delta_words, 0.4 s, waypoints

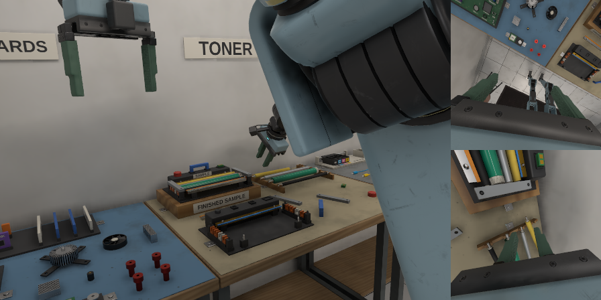R 121 275 1111, -30 81 50, -42 -58 70, 34. L -166 -2 500, 0 100 0, 69 0 73, 110. Base. Camera 384, -1 21 98, 100 5 0

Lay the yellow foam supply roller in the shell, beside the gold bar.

R right 14 down 1 away 33 tipnear 4 ccw 4 tipright 1 close 10 L right 0 B500500500
